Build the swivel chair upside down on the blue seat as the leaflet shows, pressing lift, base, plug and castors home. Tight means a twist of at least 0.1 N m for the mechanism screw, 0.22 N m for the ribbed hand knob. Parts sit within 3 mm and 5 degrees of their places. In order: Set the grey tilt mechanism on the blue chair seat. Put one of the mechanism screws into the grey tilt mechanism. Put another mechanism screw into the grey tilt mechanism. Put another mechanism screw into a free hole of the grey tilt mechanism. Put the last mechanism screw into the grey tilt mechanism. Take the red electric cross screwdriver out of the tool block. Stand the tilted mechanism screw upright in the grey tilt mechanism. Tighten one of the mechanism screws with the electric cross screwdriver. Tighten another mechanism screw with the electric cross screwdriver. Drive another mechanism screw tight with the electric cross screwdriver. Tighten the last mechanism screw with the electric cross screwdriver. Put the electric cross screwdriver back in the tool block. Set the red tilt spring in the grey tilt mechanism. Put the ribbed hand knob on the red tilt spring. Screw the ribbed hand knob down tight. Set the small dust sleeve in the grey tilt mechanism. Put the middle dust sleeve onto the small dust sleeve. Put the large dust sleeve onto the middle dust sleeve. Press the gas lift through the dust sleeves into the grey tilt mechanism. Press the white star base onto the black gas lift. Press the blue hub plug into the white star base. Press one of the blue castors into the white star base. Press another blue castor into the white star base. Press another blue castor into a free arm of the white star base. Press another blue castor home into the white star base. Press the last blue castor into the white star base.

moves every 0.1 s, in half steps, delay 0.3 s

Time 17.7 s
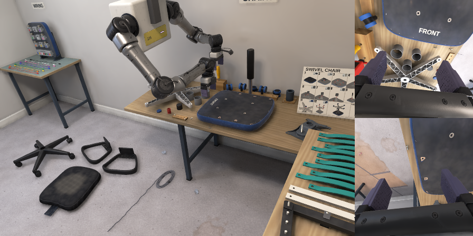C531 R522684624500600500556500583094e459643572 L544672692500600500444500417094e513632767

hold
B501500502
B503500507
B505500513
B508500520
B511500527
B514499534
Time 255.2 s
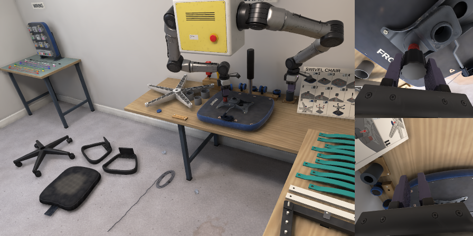C531 R653705637500600499446499416018e671604579 L552711665500600500479500402043e475650690

L502494501498606499500
L500500500500472500500
L499500502502430501504
hold
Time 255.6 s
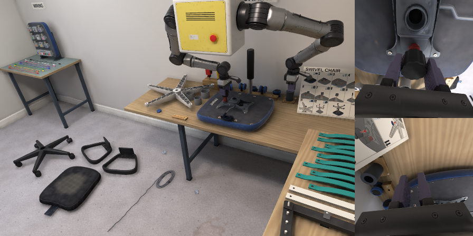C531 R653705637500600499446499416018e671604579 L552711664501600500422500438044e481643700

hold
L503500499500496500500
L503500499500500500500
L503500499500514500500
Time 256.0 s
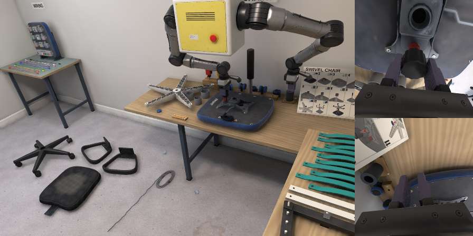C531 R652705637500600499446499416018e671604579 L551710665500600500442500418043e478646697

L503500499500530500500
L503500499500540500500
L500500500500538500512
L500500500500524500500
hold
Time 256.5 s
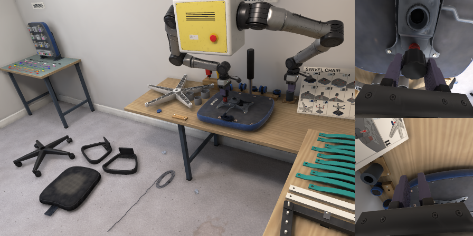C531 R653705637500600499446499416018e671604579 L552711665500600500433500426044e480645698

hold
hold
hold
L500494500
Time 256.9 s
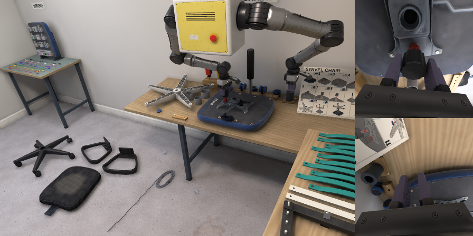C531 R653705637500600499446499416018e671604579 L552711664500600500424500435054e481644700

L500476500
L493460508500498500524
L471452525498492499500
L449458542497488501500
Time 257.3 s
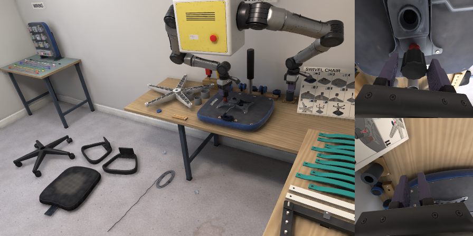C531 R653705637500600499446499416018e671604579 L552709664500600500423500436056e481643700

L427486559497484503500e424458528
L417514568499484502500e414456522
L414534569500484500500
L418542566500486500500
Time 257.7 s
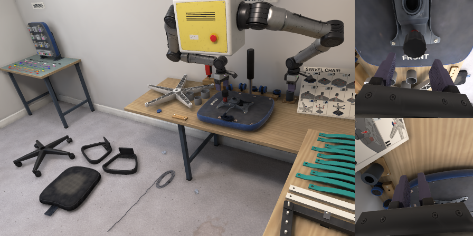C531 R653705637500600499446499416018e671604579 L542701673499600499429499430078e469637706

L418546566500488500500
L421548568500488500500
L422552570500486500500
L429550564503488499500
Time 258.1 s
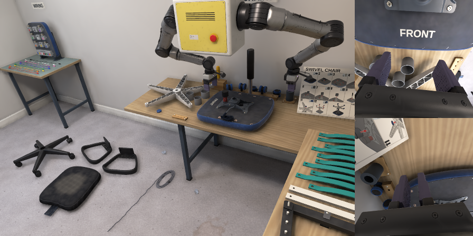C531 R653705637500600499446499416018e671604579 L525708686499600499436499423080e452628707

L445540551503490499500
L462528535502492501500
L485512516
L499502504
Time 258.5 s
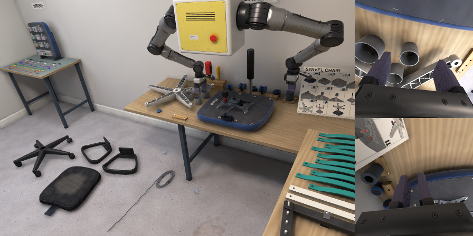C531 R653705637500600499446499416018e671604579 L509719701500600499443499418080e443624706

hold
L500500500
hold
hold
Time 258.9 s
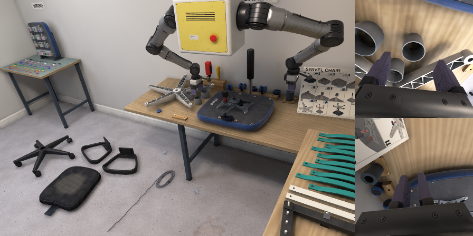C531 R653705637500600499446499416018e671604579 L506721704500600500445500416080e442624706

L500502500
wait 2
L498516499500500500496
L496534500
L496544500
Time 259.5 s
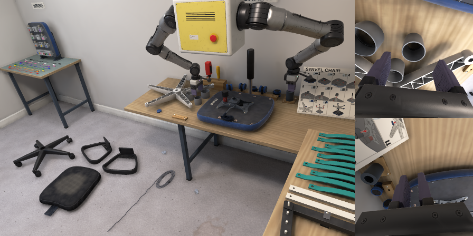C531 R653705637500600499446499416018e671604579 L506722704500600500445500416080e442624705

L497548501501502498496
L500544500
L500534500500500500496
L500522500
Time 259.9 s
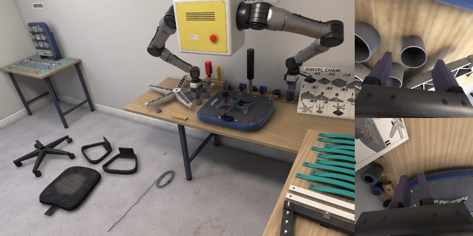C531 R653705637500600499446499416018e671604579 L505732704500600500445500417072e446628704

L500514500
hold
L500502500
L500500500500500500496
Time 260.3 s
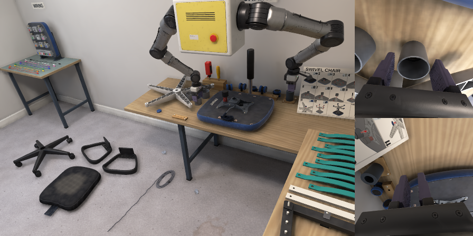C531 R653705637500600499446499416018e671604579 L505736704500600500445500417068e448631702

hold
L500500500500500500496
hold
L500500500500500500496
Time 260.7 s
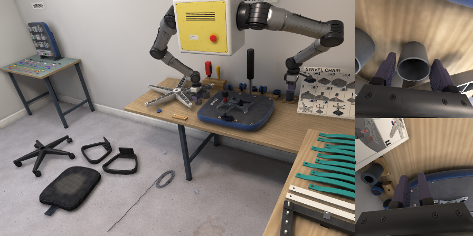C531 R653705637500600499446499416018e671604579 L505737704500600500445500417064e448632702

hold
L500500500500500500496
hold
L500500500500500500496
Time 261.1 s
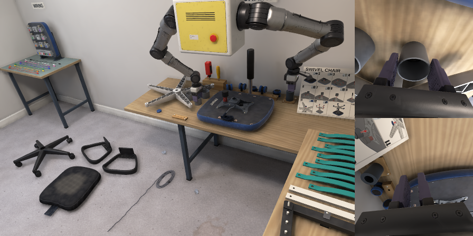C531 R653705637500600499446499416018e671604579 L505737704500600500445500417056e448632702

hold
L500500500500500500505
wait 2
L500482500
L501462496
L506440479497504503500e484470517
L513426456491510505500
